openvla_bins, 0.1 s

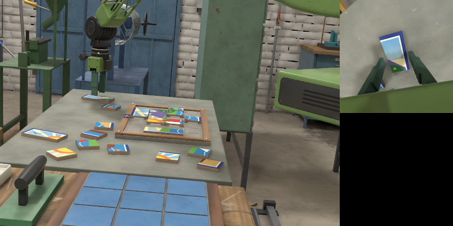R -270 -76 1815, -8 97 23, 27 -21 94, 60. Base. Camera 391, 8 -97 -24

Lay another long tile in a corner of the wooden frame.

128 130 128 128 128 128 147 128 128 128
